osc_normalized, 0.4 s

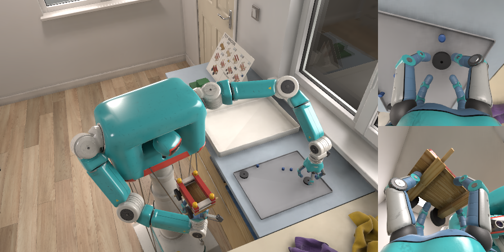R 384 0 303, -1 0 100, -100 0 -1, 93, tips 0 -53 123, 39 0 123, 0 53 123, -41 0 124. L 406 593 43, 0 0 -100, 66 75 0, 55, tips 0 34 123, 34 0 123, 0 -34 123, -35 0 123. Base. Camera 919 -254 1203, -66 31 -68, 48 88 -6

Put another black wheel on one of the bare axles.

[0.000, 0.000, 0.000, 0.000, 0.000, 0.000, -0.24, 0.000, 0.000, 0.000, 0.000, 0.000, 0.000, 0.000, 0.000, 0.000, 0.000, 0.000, 0.000, 0.007, 0.005, -0.137, 0.006, -0.010, 0.000, 0.13, 0.000, 0.000, 0.000, 0.000, 0.000, 0.000, 0.000, 0.000, 0.000, 0.000, 0.000, 0.000, 0.000, 0.000, 0.000]
